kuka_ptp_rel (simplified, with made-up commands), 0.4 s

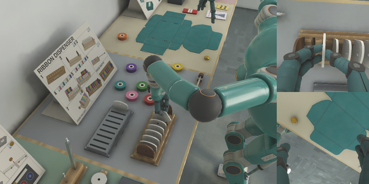R joints 127 114 -85 120 111 -96 89, 379 -401 983, 0 0 -100, 57 -82 -1, 126, tips 0 -75 146, 12 74 147, -12 74 147. L joints 118 82 -92 109 110 -86 -45, 447 273 875, -20 0 -98, 6 100 -1, 0, tips 0 10 145, 12 -7 146, -12 -7 146. Torso joints 382. Base. Camera 284 1079 1750, 23 -69 -68, -95 -31 -1

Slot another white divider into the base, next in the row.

L: PTP_REL {A1 -0.18, A2 1.77, A3 0.35, A4 3.07, A5 -2.12, A6 2.31, A7 1.43}
